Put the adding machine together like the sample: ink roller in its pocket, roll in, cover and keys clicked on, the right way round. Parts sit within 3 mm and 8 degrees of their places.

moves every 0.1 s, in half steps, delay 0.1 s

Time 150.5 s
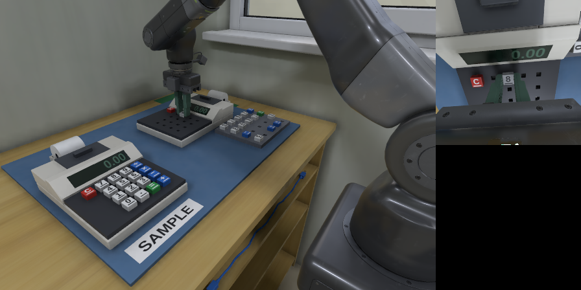C530 R474580437500600500581500441019e516467376

hold
hold
R502494500500500500510
R502498500500500500508
hold
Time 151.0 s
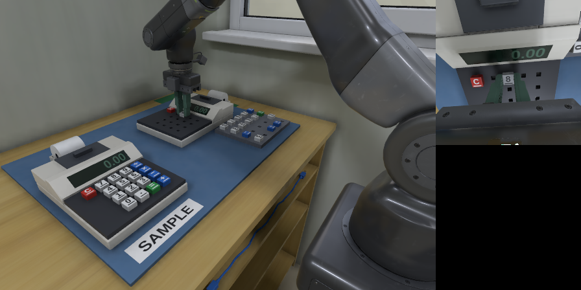C530 R474580437500600500581500441019e516466375

hold
hold
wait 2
R502488498
R504474496500498500500
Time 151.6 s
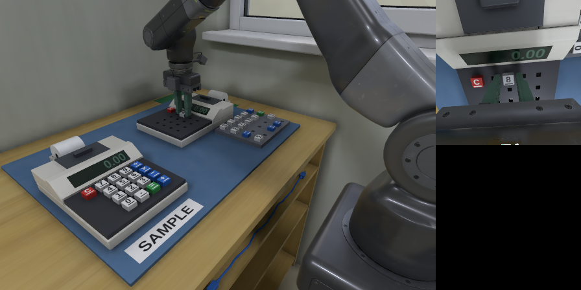C530 R474580438500600500581500441027e516466376

R518454490500486500500
R536442480500472500500
R562454468500452500500
R582478458500434500503
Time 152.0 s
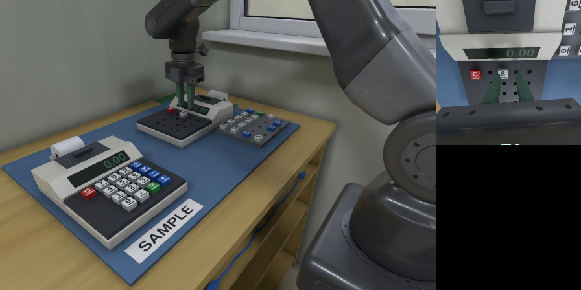C530 R478571436500600500586500450027e521460372

R592496453500428500500
R592502451500426500500
R592506451500426500500
R592506451500426500500
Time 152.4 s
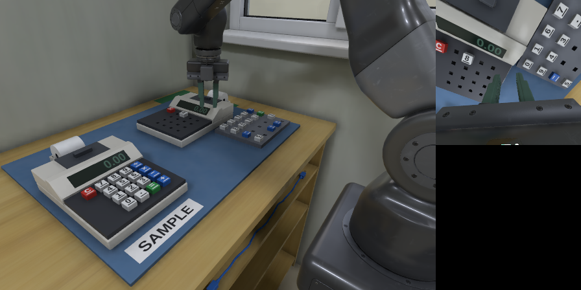C530 R496569426500600500600500499028e532450365

R592506453500426498500
R592508453500426498500
R590518453500428500500
R584528456500432500500
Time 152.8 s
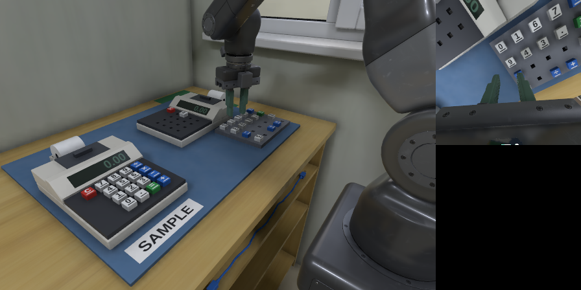C530 R516571416500600500586500552030e542443360

R562540468500450498500
R536546480500470498500
R516532490500486500500
R506510496500496500500
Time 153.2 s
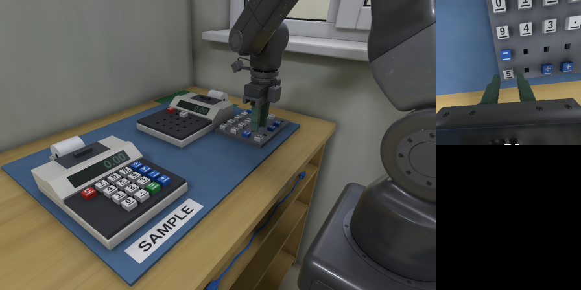C530 R530579410500600500560500580030e545443361

R502500498
hold
hold
hold
R498500500
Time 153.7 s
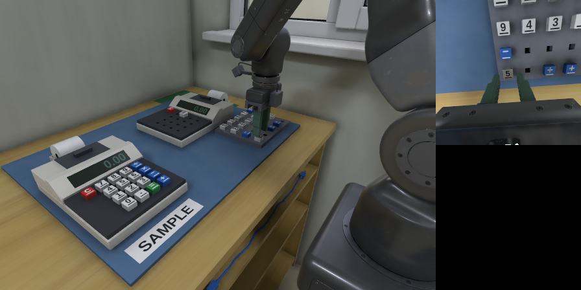C530 R530581409500600500559500581030e545443362

hold
hold
hold
R500508498
R500518498
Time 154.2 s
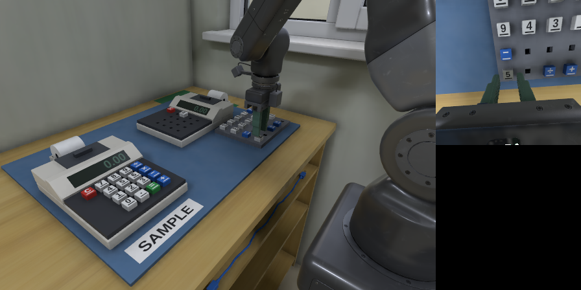C530 R530581409500600500559500581030e544444362

R500520498
R502514500
R502510500
R500506498
